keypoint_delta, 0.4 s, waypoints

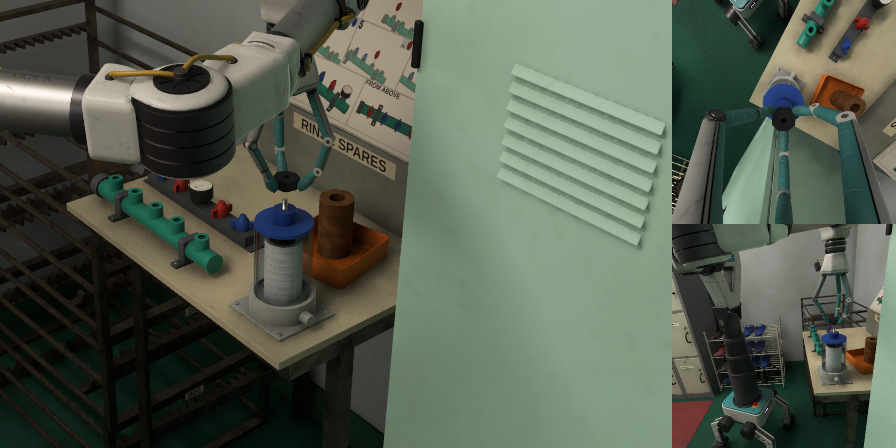R -37 727 1360, 0 100 0, 73 0 69, 30, tips 0 -22 199, 17 11 199, -19 11 199. Base. Camera 951, 2 50 86, 100 -5 0

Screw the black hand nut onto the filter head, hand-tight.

R499507499511501511490501491t500514496i479491492m523488491 B500500500
